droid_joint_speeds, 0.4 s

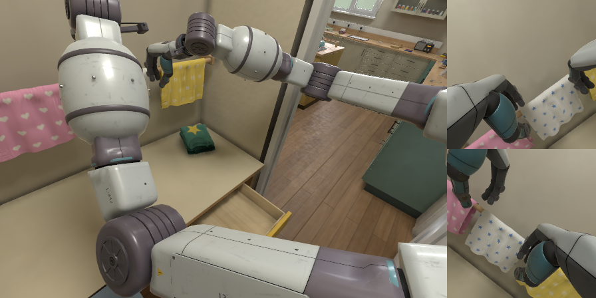R joints 83 27 -66 89 32 -73 52, 875 -35 1213, 29 -1 -96, 95 7 29, 19, tips 21 38 153, 30 78 154, 6 78 154. L joints 66 15 -20 86 22 -81 13, 903 152 1272, 31 -4 -95, -94 14 -31, 44, tips 21 -26 153, 29 -90 155, 6 -90 154. Torso joints 563. Base. Camera 225 414 1526, 46 -64 -61, -75 -65 12

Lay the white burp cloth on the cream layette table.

[0.17, -0.05, 0.01, -0.18, 0.17, 0.07, -0.08, 0.83, 0.000, 0.000, 0.000, 0.000, 0.000, 0.000, 0.000, 0.000, 0.000, 0.00, 0.00, 0.00, 0.00, 0.00, 0.00, 0.00, 0.63, 0.000, 0.000, 0.000, 0.000, 0.000, 0.000, 0.000, 0.000, 0.000, 0.000, 0.000, 0.000, 0.000]
